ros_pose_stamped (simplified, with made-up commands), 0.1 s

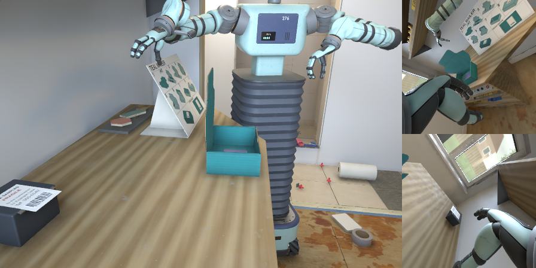R 590 -563 298, 13 -32 -94, 85 -45 27, 81, tips 12 -28 91, 18 107 92, 3 108 94. L 408 55 221, 17 0 -98, -33 94 -6, 36, tips 13 -15 105, 18 -64 105, 4 -64 105. Base. Camera 1513 -504 416, -93 10 -35, 10 99 0
right_pose: {position: {x: 0.5897, y: -0.5634, z: 0.2980}, orientation: {x: 0.850, y: 0.497, z: -0.025, w: 0.173}}
right_gripper: {position: 0.0806}
right_thumb: {thumb_x: 0.0125, thumb_y: -0.0282, thumb_z: 0.0915}
right_index: {index_x: 0.0179, index_y: 0.1069, index_z: 0.0923}
right_middle: {middle_x: 0.0031, middle_y: 0.1080, middle_z: 0.0936}
left_pose: {position: {x: 0.4077, y: 0.0546, z: 0.2206}, orientation: {x: -0.171, y: 0.981, z: -0.014, w: 0.086}}
left_gripper: {position: 0.0362}
left_thumb: {thumb_x: 0.0129, thumb_y: -0.0150, thumb_z: 0.1048}
left_index: {index_x: 0.0183, index_y: -0.0641, index_z: 0.1052}
left_middle: {middle_x: 0.0039, middle_y: -0.0635, middle_z: 0.1052}
base: {forward: 0.0000, left: 0.0000, turn_left: 0.000}

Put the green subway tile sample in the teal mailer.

right_pose: {position: {x: 0.5641, y: -0.6046, z: 0.2838}, orientation: {x: 0.856, y: 0.489, z: -0.018, w: 0.164}}
right_thumb: {thumb_x: 0.0124, thumb_y: -0.0281, thumb_z: 0.0915}
right_index: {index_x: 0.0179, index_y: 0.1076, index_z: 0.0922}
right_middle: {middle_x: 0.0031, middle_y: 0.1075, middle_z: 0.0936}
left_pose: {position: {x: 0.4079, y: 0.0545, z: 0.2206}, orientation: {x: -0.172, y: 0.981, z: -0.013, w: 0.086}}
left_thumb: {thumb_x: 0.0128, thumb_y: -0.0143, thumb_z: 0.1048}
left_index: {index_x: 0.0182, index_y: -0.0643, index_z: 0.1056}
left_middle: {middle_x: 0.0039, middle_y: -0.0636, middle_z: 0.1052}
base: {forward: 0.0001, left: 0.0001, turn_left: 0.000}
